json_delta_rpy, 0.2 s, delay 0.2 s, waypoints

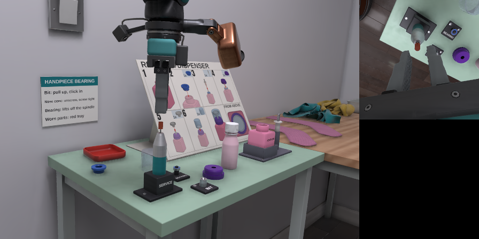R 705 38 175, 0 0 -100, 90 43 0, 23. Camera 176 -261 267, 88 43 -19, 45 -89 5

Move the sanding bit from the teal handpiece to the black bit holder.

{"arm": {"position": {"x": -0.7, "y": 0.1, "z": -5.5}, "rotation": {"roll": 0.0, "pitch": 0.1, "yaw": -4.1}}}
